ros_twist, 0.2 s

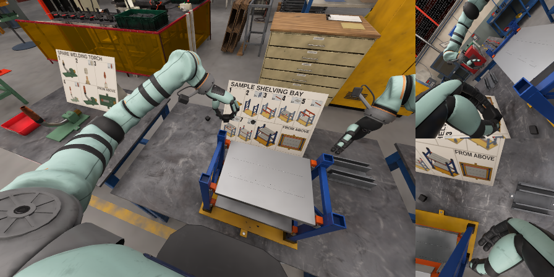R 508 -257 992, -76 53 -37, 27 -26 -93, 24, tips 13 21 105, 18 58 105, 4 58 105. L 498 102 1037, 5 -15 -99, -13 98 -16, 21, tips 13 -22 104, 17 -56 105, 3 -55 105. Base. Head 19 46. Camera 120 26 1393, 58 23 -78, 33 -94 -3

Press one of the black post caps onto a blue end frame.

right_twist: {linear: {x: 0.000, y: 0.000, z: 0.000}, angular: {x: 0.00, y: 0.00, z: 0.00}}
right_gripper: {position: 0.024}
right_thumb: {thumb_x: 0.000, thumb_y: 0.000, thumb_z: 0.000}
right_index: {index_x: 0.000, index_y: 0.000, index_z: 0.000}
right_middle: {middle_x: 0.000, middle_y: 0.000, middle_z: 0.000}
left_twist: {linear: {x: -0.139, y: -0.008, z: 0.153}, angular: {x: 0.00, y: 0.00, z: -0.26}}
left_gripper: {position: 0.006}
left_thumb: {thumb_x: -0.005, thumb_y: 0.004, thumb_z: 0.000}
left_index: {index_x: 0.000, index_y: 0.000, index_z: 0.000}
left_middle: {middle_x: 0.000, middle_y: 0.000, middle_z: 0.000}
cmd_vel: {linear: {x: 0.000, y: 0.000}, angular: {z: 0.00}}
head: {pan: 0.00, tilt: 0.00}
